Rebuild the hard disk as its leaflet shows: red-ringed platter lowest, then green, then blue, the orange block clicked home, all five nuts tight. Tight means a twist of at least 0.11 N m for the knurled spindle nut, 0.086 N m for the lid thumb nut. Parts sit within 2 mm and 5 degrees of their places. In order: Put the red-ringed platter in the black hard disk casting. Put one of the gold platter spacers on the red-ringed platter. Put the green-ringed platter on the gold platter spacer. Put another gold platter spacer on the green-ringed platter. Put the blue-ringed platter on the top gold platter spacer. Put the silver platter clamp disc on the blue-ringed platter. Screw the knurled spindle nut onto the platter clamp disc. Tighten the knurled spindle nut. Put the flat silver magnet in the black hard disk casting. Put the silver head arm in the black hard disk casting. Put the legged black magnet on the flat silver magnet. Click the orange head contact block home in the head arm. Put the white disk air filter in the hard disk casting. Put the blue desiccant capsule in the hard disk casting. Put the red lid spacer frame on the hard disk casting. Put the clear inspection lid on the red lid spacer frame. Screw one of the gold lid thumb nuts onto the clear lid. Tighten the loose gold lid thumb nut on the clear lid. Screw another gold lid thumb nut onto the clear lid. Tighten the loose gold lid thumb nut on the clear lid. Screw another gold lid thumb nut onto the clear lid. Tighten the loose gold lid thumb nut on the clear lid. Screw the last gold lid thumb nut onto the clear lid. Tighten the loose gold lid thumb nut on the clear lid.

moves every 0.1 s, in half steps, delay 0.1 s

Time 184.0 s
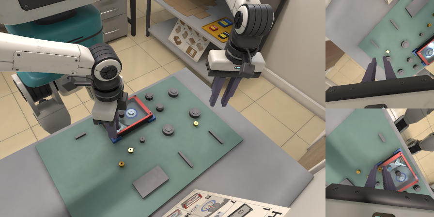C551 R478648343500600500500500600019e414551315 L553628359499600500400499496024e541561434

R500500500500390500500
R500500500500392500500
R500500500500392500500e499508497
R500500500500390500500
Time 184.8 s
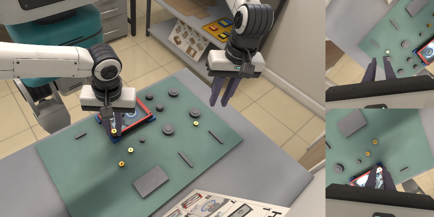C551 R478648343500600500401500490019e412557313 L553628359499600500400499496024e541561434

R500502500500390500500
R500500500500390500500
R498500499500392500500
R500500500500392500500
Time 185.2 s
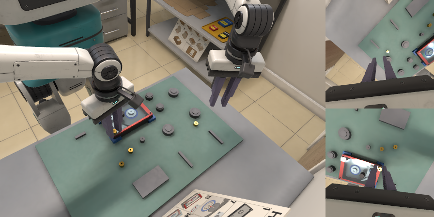C551 R478648343500600500441500419019e412559313 L553628359499600500400499496024e541561434

R500500500498390499500e504502501
R500500500498398499500
R500500500500436500500
hold
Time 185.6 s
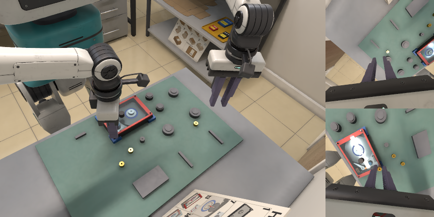C551 R478648343500600500517500402019e412560312 L553628359499600500400499496024e541561434

hold
R500500500500500500481
hold
hold
hold
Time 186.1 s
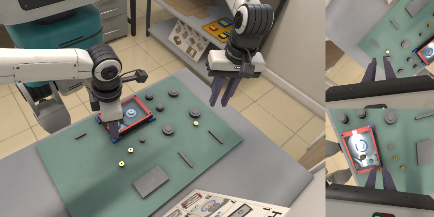C551 R477648343500600500527500404019e412561312 L553628359499600500400499496024e541561434

hold
hold
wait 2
R500500500500546500500
R500500500500592500500
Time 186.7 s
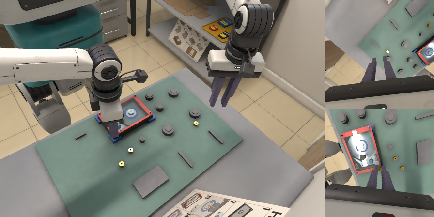C551 R477648343500600500527500404013e412561312 L553628359499600500400499496024e541561434

R500500500500608500500
R500500500500610500500e503490503
R500500500500610500500
R501500498500610500500
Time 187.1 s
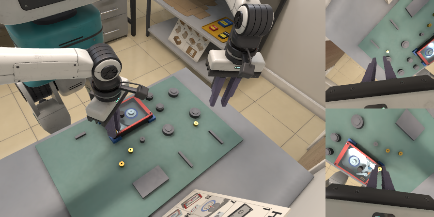C551 R477648343500600500453500412013e412559313 L553628359499600500400499496024e541561434

R501500498500610500500e503488503
R501500498500610500500
R501500498500610500500
R501500498500610500500e504486506
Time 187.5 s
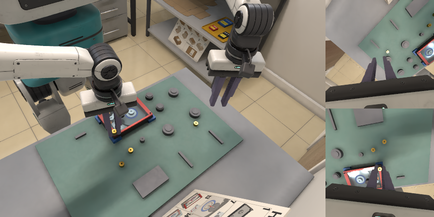C551 R478648343500600500403500475013e412557313 L553627359499600500400499496024e541561434

R499500497500610500500
R499500497500610500500
R499500497500610500500
R498500499500610500500e504484506
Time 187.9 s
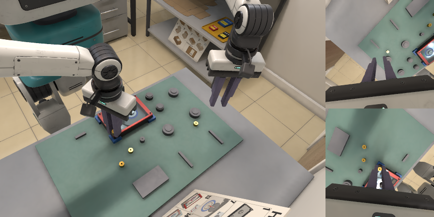C551 R478648343500600500417500555013e413555314 L553628359499600500400499496024e541561434

R498500499500610500500
R498500499499608502500
R498500499499608502500
R498500499500610500500e504482508
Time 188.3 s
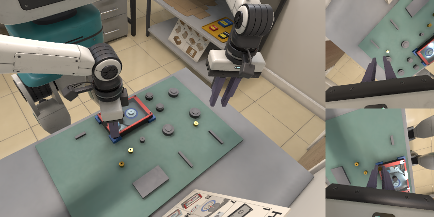C551 R478648343500600500484500599013e414552315 L553628359499600500400499496024e541561434

R498500499500610500500
R498500499500610500500
R497500501500610500500
R497500501500610500500e507480511
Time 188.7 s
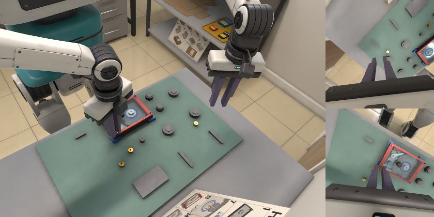C551 R478648343500600500563500578013e415549317 L553628359499600500400499496024e541561434

R497500501502610501500
R499500502502610501500
R499500502500610500500e511476517
R499500502500608500500
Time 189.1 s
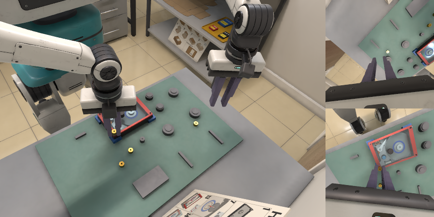C551 R478648343500600500600500505013e416545319 L553628359499600500400499496024e541561434

R499500502500608500500
R499500502500602500510
R500500500500564500506
R500500500500522500500
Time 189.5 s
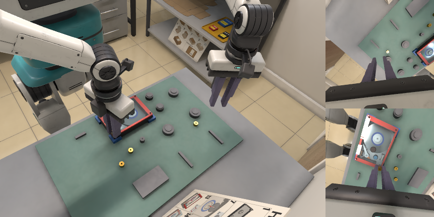C551 R477648343500600500573500431013e418539322 L553628359499600500400499496024e541561434

hold
hold
hold
R500500500500492500500
